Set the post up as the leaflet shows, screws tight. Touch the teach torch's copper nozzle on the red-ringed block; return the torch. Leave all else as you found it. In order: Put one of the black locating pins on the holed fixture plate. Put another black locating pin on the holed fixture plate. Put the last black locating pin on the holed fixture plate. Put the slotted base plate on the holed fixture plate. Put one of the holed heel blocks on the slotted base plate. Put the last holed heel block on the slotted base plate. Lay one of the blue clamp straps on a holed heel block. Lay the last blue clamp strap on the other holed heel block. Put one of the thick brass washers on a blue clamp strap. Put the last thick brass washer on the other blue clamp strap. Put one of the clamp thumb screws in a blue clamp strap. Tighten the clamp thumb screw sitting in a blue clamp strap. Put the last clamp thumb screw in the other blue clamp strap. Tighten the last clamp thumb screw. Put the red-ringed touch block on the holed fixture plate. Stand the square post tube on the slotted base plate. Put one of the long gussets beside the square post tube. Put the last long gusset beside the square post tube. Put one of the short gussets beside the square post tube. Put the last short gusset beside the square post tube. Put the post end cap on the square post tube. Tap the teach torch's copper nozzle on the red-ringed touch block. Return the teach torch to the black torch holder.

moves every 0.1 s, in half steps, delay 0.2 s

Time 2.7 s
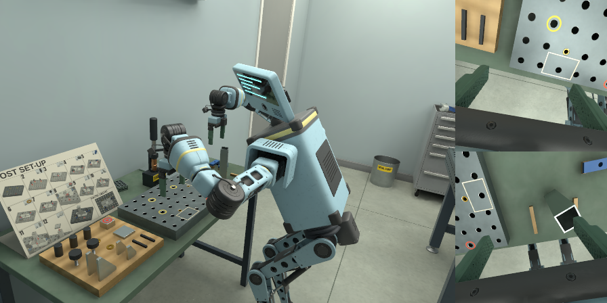C521 R496629628501600500545499589110e541586688 L458640516499600500545501589110e506619465

hold
R500494500e496506501 L500494500
R500482500e490512501 L500482500e502482498
R500468500e488510498 L500468500e504464499
R502456500e489502494 L502456500500500502500e506450497
R502456498502500502500e493490495 L500458500e508448497
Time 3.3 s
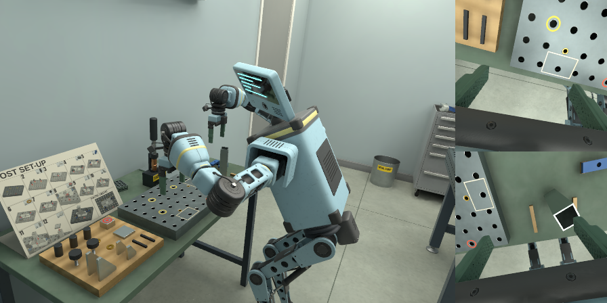C521 R496623628501600500545499589110e539588688 L458634516499600500545501589110e506615465

R500462500e497482495 L500460500e508450497
R500464500e499480494 L500464500e507448495
R500460500e499478494 L500458500502500500500e511438495
R500456498e501472492 L500456500e515430496
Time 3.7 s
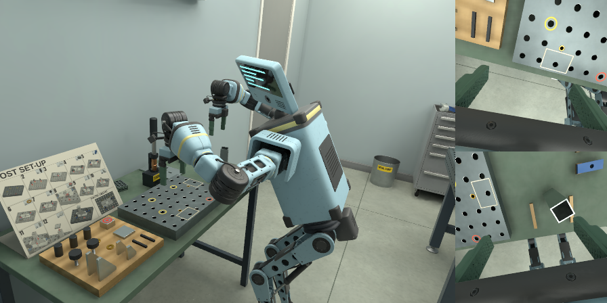C521 R496614628500600501545499589110e538585687 L458625516498600500545501589110e508603465

R502462498e501476492 L500462500e513436496
R502464500e503478492 L502464500e512432498
R498460502e503474490 L500458500e516418498
R498466502e504482488 L500464500e516416500
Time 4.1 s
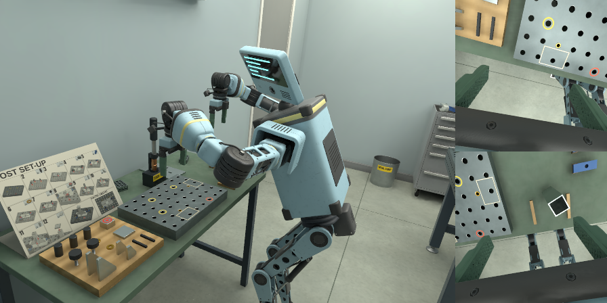C521 R496606628500600501545499589110e539579685 L458617516498600500545500589110e511587464

R500482500498500498500e503492490 L498480500498500498500e512426502
R498498500e499508492 L498498500e506456503
Re497516495 Le502488502
R498504502
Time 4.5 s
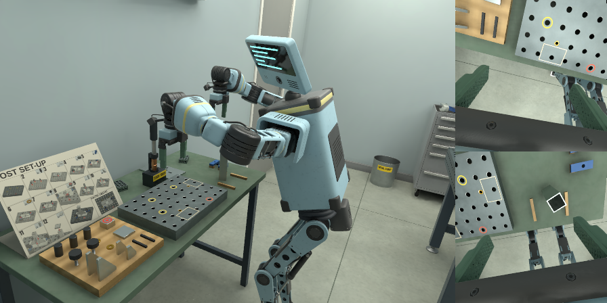C521 R496601628500600500545500589110e539577683 L458612516499600499545501589110e514572464

hold
hold
hold
hold
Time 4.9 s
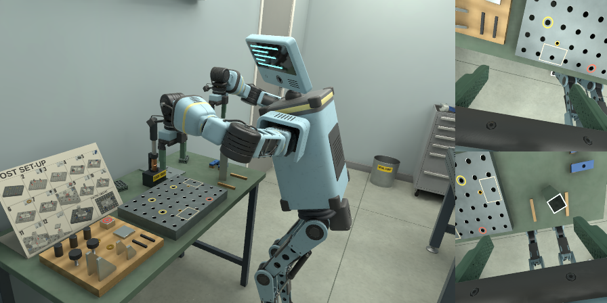C521 R496602628501600500545500589110e539578683 L458613516499600500545501589110e514572464

L500502498
L501504496502498498500
L501504496
L499506494502498500500e505506497
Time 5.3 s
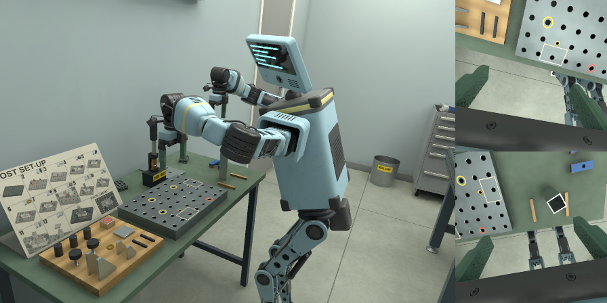C521 R496602628501600500545500589110e539578683 L458613515500600500544500590110e514574464

L499510492502496500500e507506495
L499510492504496499500e505516493
L499512492505496497500e503520492
L501518494505496497500e503520494
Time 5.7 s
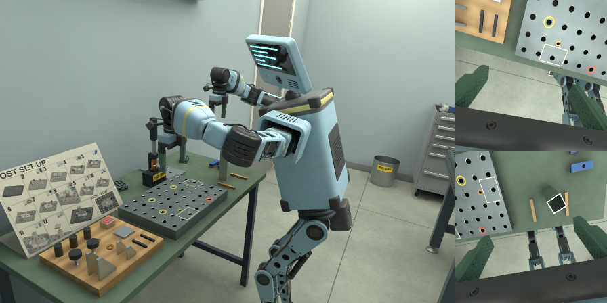C521 R496602628500600500545500589110e539578683 L458615514500600503542498591110e515576463

R500500500 L501518496506496499500e503524494
L500520500506498499500e501532494
L498520502506498497500e496528497
L497524506507498495500e494532499
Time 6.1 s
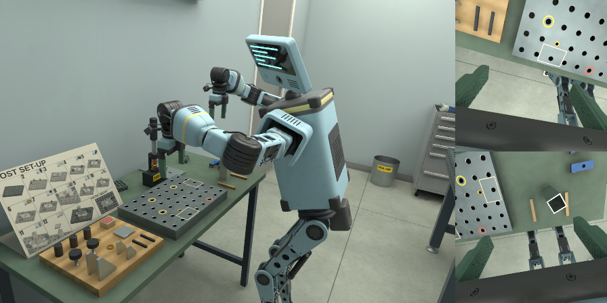C521 R496602628500600500545500589110e539578683 L458619513502600507539493592110e515582461

L497522510505500497500e492532501
L496524516505502497500e487530504
L495522520505502497500e487526506
L495522523504504499500e482528510
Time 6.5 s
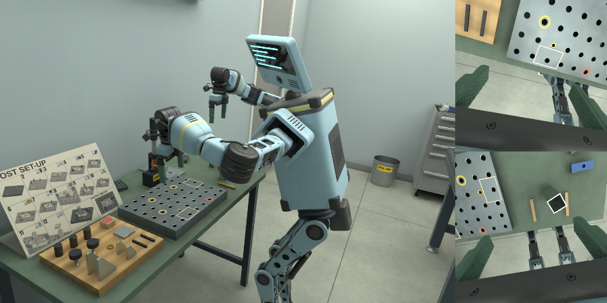C521 R496602628500600500545500589110e539578683 L457625515505599512539487591110e513588462

L494518527504506499500e480528511
L494516531502506498500e476520513
L491512535502506500500e475512517
L492512539500508500500e471510520
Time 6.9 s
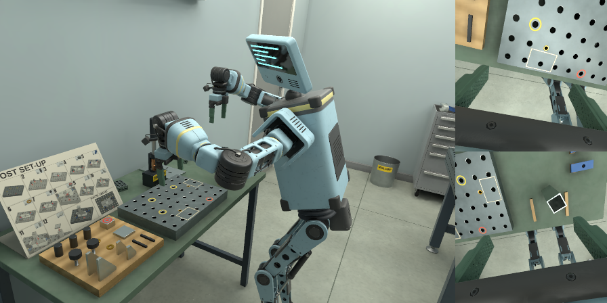C521 R496602628501600500545500589110e539578683 L456629521507599514542484589110e509594464

L491506537500510500500e473508520
L491504535498510502500e473506522
L491502535498508502500e475502521
L491498535495508503500e472496524
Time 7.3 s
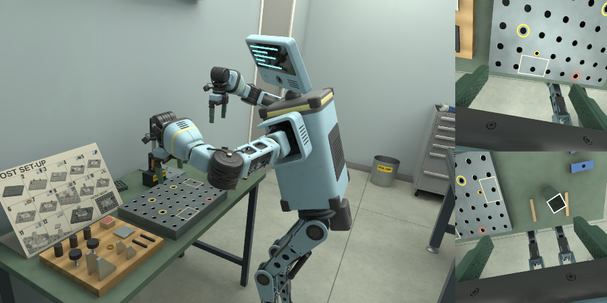C521 R496602628500600500545500589110e539578683 L454631528508599513548485586110e503596469

L492496531495510503500e475494523
L492492529495508503500e479488519
L492494525493508505500e479486521
L491490521493508505500e481486520
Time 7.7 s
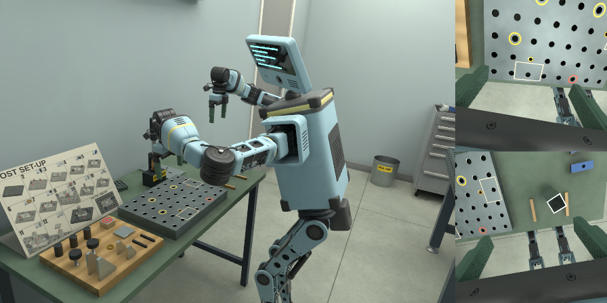C521 R496602628501600500545500589110e539578683 L452630536506599509554489583110e497594474

L492490517493506505500e483486518
L492490515493504505500e486486516
L494490513495504503500e488486514
L494492511495504503500e490484513
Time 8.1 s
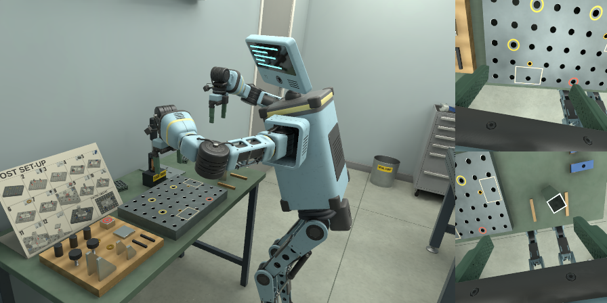C521 R496602628501600500545500589110e539578683 L450628540503600504558495581110e493591478

L495494507495504503500e493488509
L497492506497502504500e495490507
L497496504498502502500e497492504
hold
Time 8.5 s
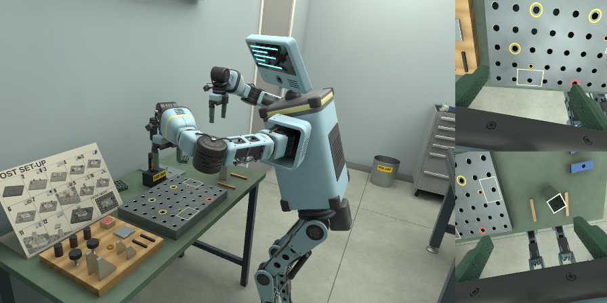C521 R496602628501600500545500589110e539578683 L449626541501600501560499580110e492588480

L500500502
hold
hold
R517504521e518486529 L500500500500500500460
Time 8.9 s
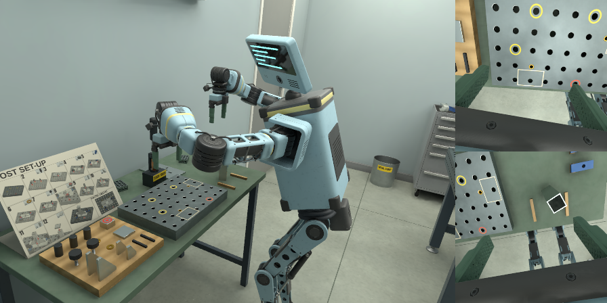C521 R496602628501600500545500589110e539578683 L449626542500600500560500580110e491588480

R536510543502498502495e542472560 L500500500500500500460
R551516566e562466579 L502498500500500500460
R560522577502498502493e577464585 L502498500500500500460
R563526582502496502500e591468587 L500500500500500500466
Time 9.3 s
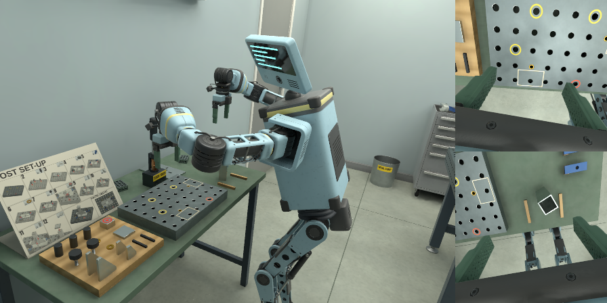C521 R502604636499600501544499590105e547573694 L449626542500600500560499580076e491588480

R565524582502496502497e588490579
R565524582502496502500e583512570 L500500500
R563526584502496502497
R563524584502498502500
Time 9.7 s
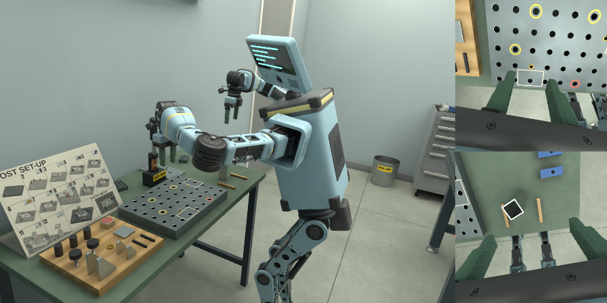C521 R516610655497600502541499591100e566571712 L449626542500600501560499580042e491588480

R563524582502498502497
R563524582502496502500
R563524582502496502497
R565526582502496502500
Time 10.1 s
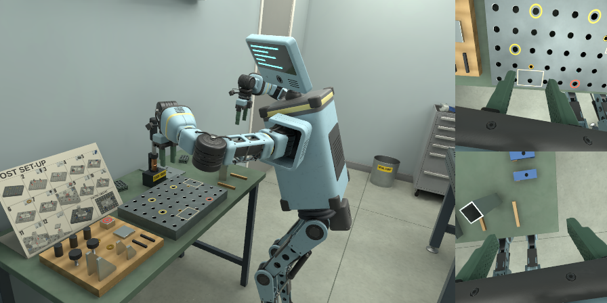C521 R532616675494600503539500592090e587578724 L449626542500600501560499580042e491588480

R563524582504496503497e614522520
R563524582
R563524582502498502497
R563524582502496502500
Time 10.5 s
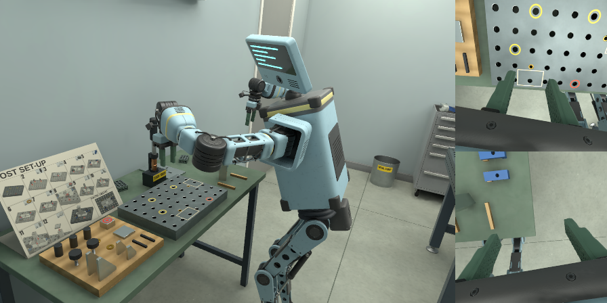C521 R546621693492600504537499593084e612584729 L449626542500600501560499580042e491588480

R563526582502496502497
R563526582502498502500
R564524580504498503500
R553520568502498502500
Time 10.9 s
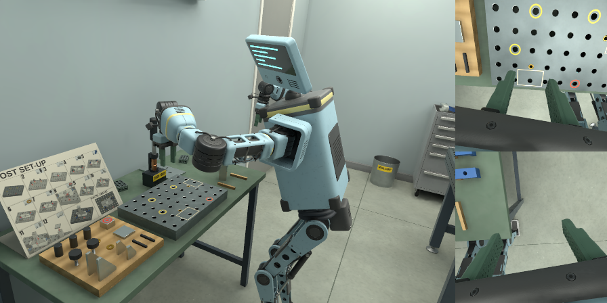C521 R560627711489599504534500594082e636590726 L449626542500600501560499580042e491588480

R539514552502498502500
R522508529
hold
hold
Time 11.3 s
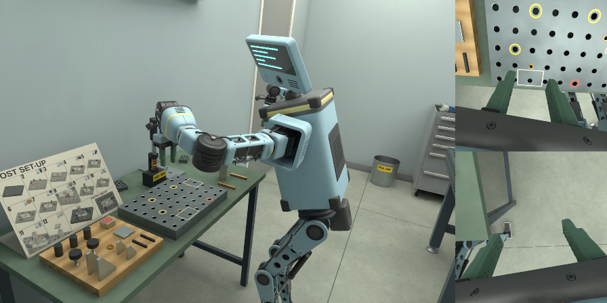C521 R567630721488599505533499594082e649591721 L449626542500600500560499580042e491588480

hold
hold
B501502500
B502505500
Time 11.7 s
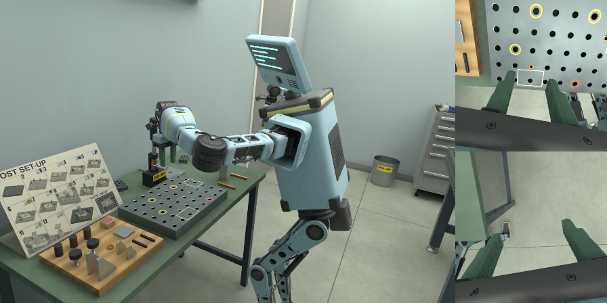C521 R567630721488599505533499594082e649591721 L449626542500600500560499580042e491588480

B503509500
B505513500
B507516500
B508519500
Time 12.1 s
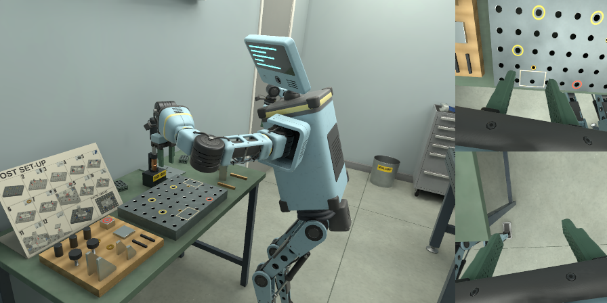C521 R565630718488599505533499594082e646591718 L446626539500600500560500580042e488588478

B509523500
B510526500
B511528499
B511530499
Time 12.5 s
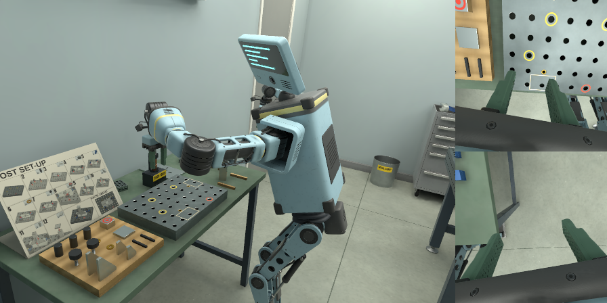C521 R557630711488599505533499594082e638591711 L438626532500600500560500580042e480588471

B512532500
B513534500
B514536500
B515537500
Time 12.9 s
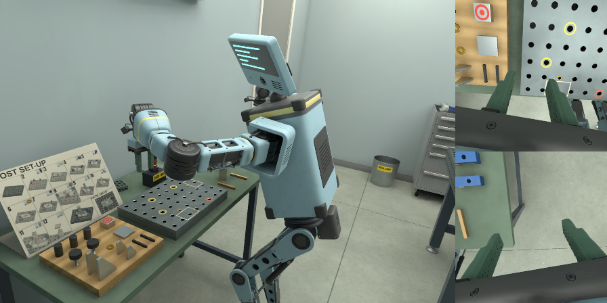C521 R546630701488599505533499594082e627591701 L427626522500600500561500580042e469588461

B515538500
B515538499
B515538499
B515538500
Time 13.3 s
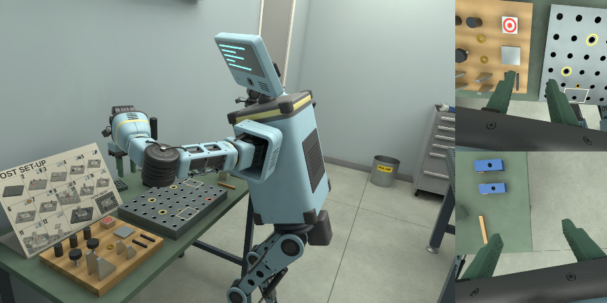C521 R532630689488599505533499594082e614591689 L413626511500600500561499579042e456588449

B514537500
B514536500
B513535500
B513533500
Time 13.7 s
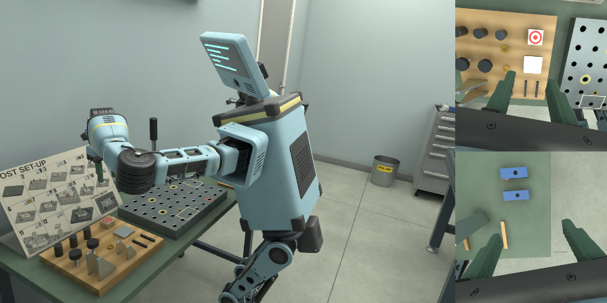C521 R519630677488599505533499594082e601591677 L400626499500600500561499579042e442588437

B512531500
B511529500
B510526499
B509523499
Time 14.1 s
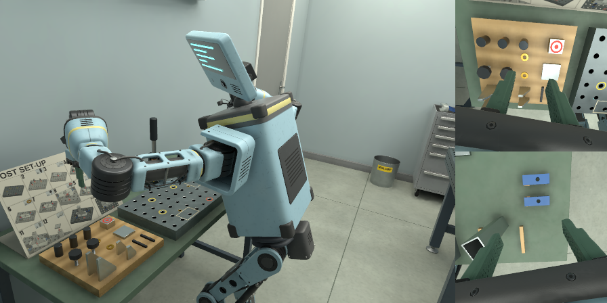C521 R507630666488599505533499594082e590591667 L388626488500600500561499579042e431588427

B508520500
B507517500
B506513500
B504510500
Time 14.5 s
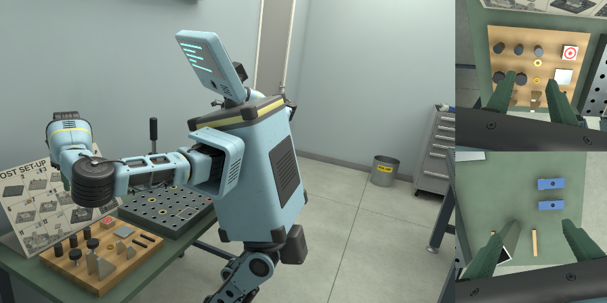C521 R501630661488599505533499594082e583591661 L381626482500600501561499579042e424588421

B502506500
hold
hold
hold
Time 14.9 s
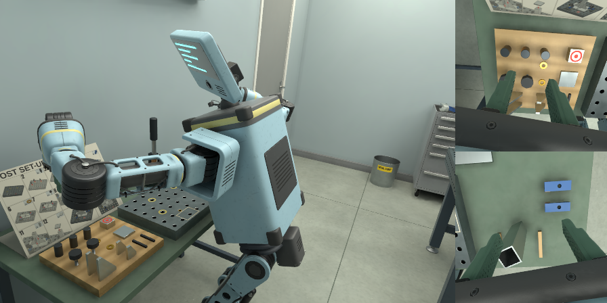C521 R498630659488599505533499594082e580591659 L379626480500600501561499579042e421588419

hold
hold
L504522503500506500500
L509548509500514500500
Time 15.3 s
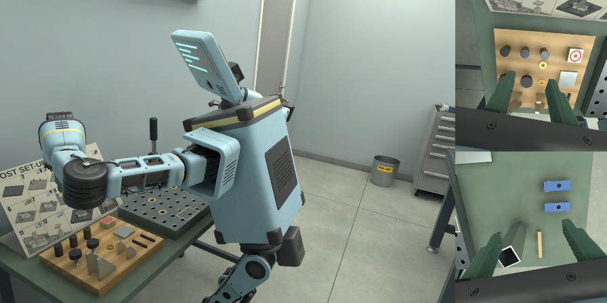C521 R498630659488599505533499594082e580591659 L379626481500600500561499579042e421588419

L514568514500520500500
L516580516500524500500
L516588516500526500500
L516588516500526502500
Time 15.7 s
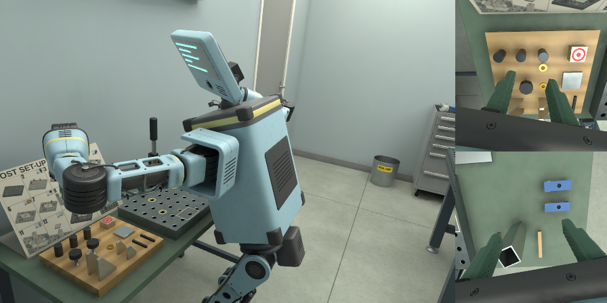C521 R499630659488599505533499594082e580591659 L382642484500600500573500568042e422592419

L516586514500524502500
L516584514502522500500e497516504
L511572510502516500500
L505556505500508500500
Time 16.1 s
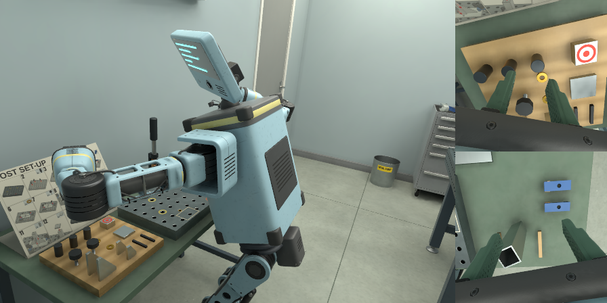C521 R499630659488599505533499594082e580591659 L385659487500600500583500556042e421597420

L504532503500504500500
hold
hold
L502508500
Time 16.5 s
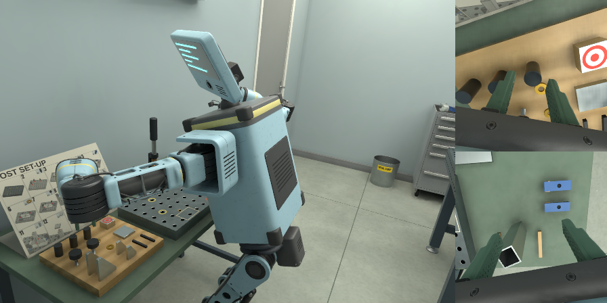C521 R498630659488599505533499594082e580591659 L386667488500600500585500552042e420599420

L502518502
L502530502
L500536502
L500536500
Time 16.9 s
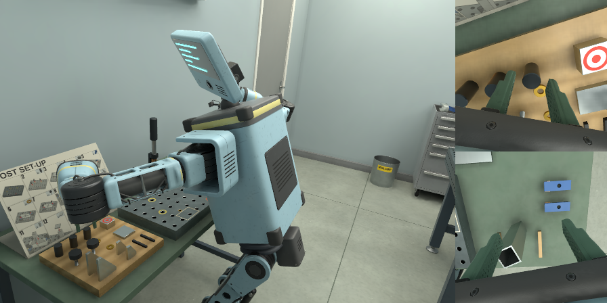C521 R498630659488599505533499594082e580591659 L386670488499600500585501552042e420600421

L500528500
L500516500
hold
hold
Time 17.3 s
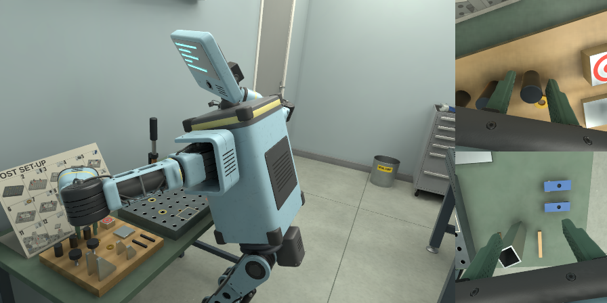C521 R498630659488599505533499594082e580591659 L386677488500600500585501552042e420602422

L500498500500500500460
L500500500500500500460
L500500500500500500460
hold
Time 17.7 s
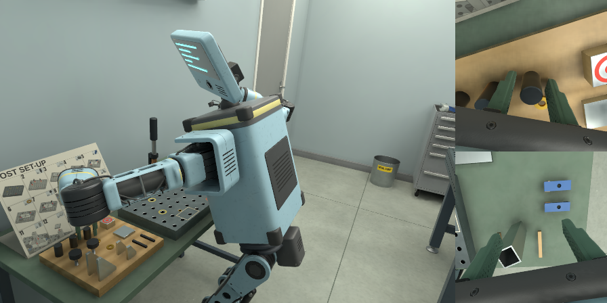C521 R498630659488599505533499594082e580591659 L386677488499600500585501552024e420602422

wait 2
L500492500
L500482500
L498474500
L500470500
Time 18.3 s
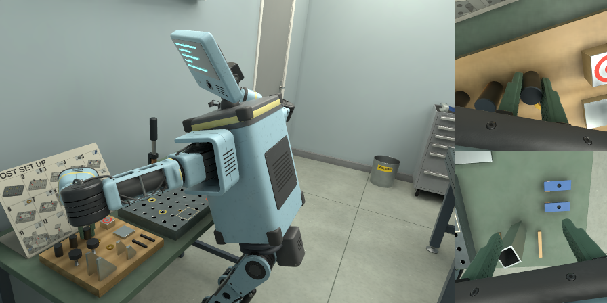C521 R498630659488599505533499594082e580591659 L386675488500600500585501552024e420602422

L500468500
L502464502
L505456511
L513448522
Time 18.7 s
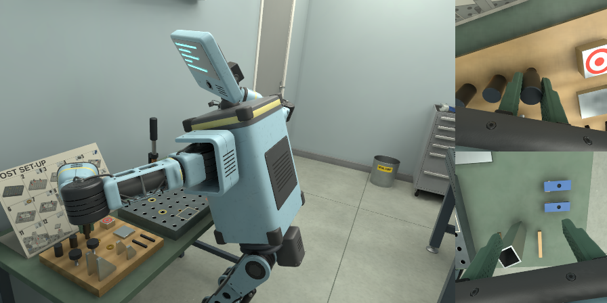C521 R498630659488599505533499594082e580591659 L386669488499600500585501552024e420600421

L531454551e480484526
L548470577e467490546
L558486591e461500561
L560496593e462506569
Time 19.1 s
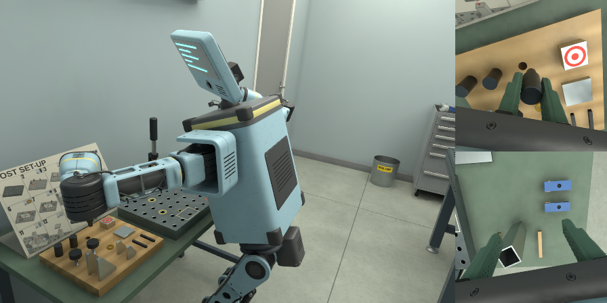C521 R498630659488599505533499594082e580591659 L391659496499600500585501552024e416597426

L558500593e463508578
L558502593e466510584
L560504593e471512593
L559500595e475508595
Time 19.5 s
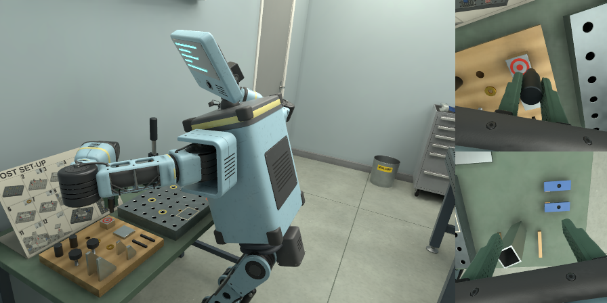C521 R498630659488599505533499594082e580591659 L405659519500600499585501552024e408599443

L560502593e480506598
L558502591e488508599
L558500593e496506602
L560502593e502508603
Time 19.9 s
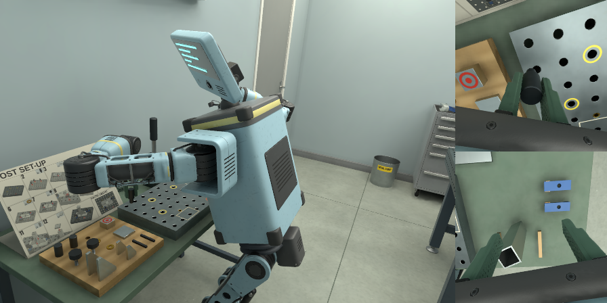C521 R498630659488599505533499594082e580591659 L417659540499600499585501552024e403601466

L560500593e510508604
L558500593e516506601
L558500593e524504600
L560502591e533506599
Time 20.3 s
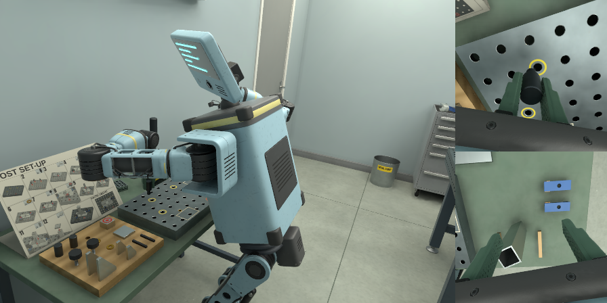C521 R498630659488599505533499594082e580591659 L428660559499600499585501552024e405602489

L560504591e539506596
L556510589502500498500e542508589
L543522569
L528528546
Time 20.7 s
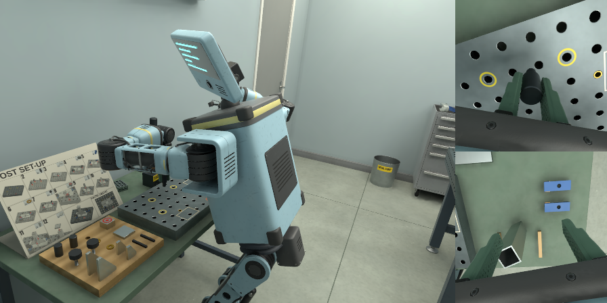C521 R499630659488599505533499594082e580591659 L443661582500600500585500552024e413604511

L513520522
hold
L500500500
hold
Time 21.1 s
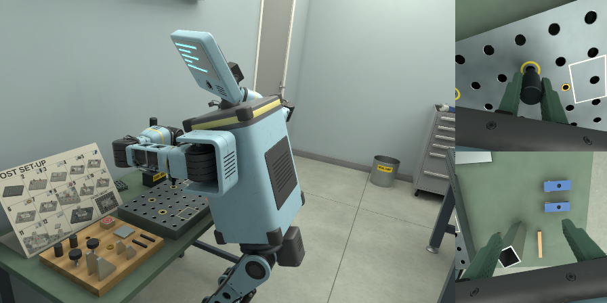C521 R498630659488599505533499594082e580591659 L446665588500600500585500552024e417606517

L500500500
L498504498500500502500
L499506496
L501508496
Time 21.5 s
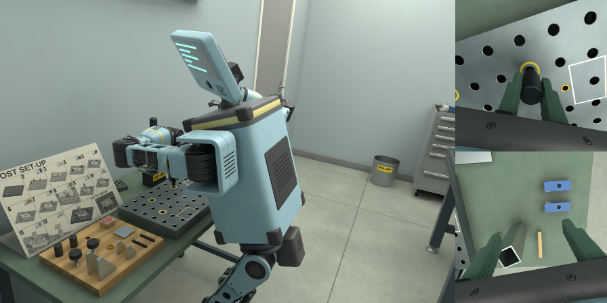C521 R498630659488599505533499594082e580591659 L446666588500600500585500552024e417607517

L500508498498500500500
L500510500
L500508500
L500510500
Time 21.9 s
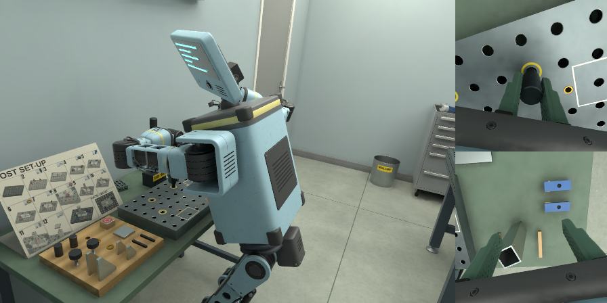C521 R498630659488599505533499594082e580591659 L446668588500600499585501552024e417608517

L500510500
L500508500
L500508500
L500510500
